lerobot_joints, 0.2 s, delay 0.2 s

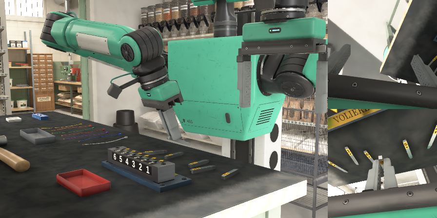R joints 108 8 -100 99 -53 74 -78, 416 108 73, -33 14 -93, -32 -95 -3, 7. L joints 135 67 -118 110 110 -98 40, 494 396 169, 0 0 -100, 0 -100 0, 110. Torso joints 496. Camera 1007 636 226, -72 -68 -12, -69 73 -1
{"right_j1.pos": 107.8, "right_j2.pos": 8.2, "right_j3.pos": -99.7, "right_j4.pos": 99.4, "right_j5.pos": -53.5, "right_j6.pos": 73.5, "right_j7.pos": -77.8, "right_grip.pos": 6, "left_j1.pos": 134.9, "left_j2.pos": 67.4, "left_j3.pos": -117.7, "left_j4.pos": 109.7, "left_j5.pos": 110.0, "left_j6.pos": -98.2, "left_j7.pos": 39.5, "left_grip.pos": 100, "t1.pos": 496.2}

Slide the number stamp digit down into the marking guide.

{"right_j1.pos": 116.7, "right_j2.pos": 4.8, "right_j3.pos": -101.4, "right_j4.pos": 99.9, "right_j5.pos": -63.0, "right_j6.pos": 74.9, "right_j7.pos": -74.5, "right_grip.pos": 0, "left_j1.pos": 134.9, "left_j2.pos": 67.4, "left_j3.pos": -117.7, "left_j4.pos": 109.7, "left_j5.pos": 110.0, "left_j6.pos": -98.1, "left_j7.pos": 39.6, "left_grip.pos": 100, "t1.pos": 496.3}
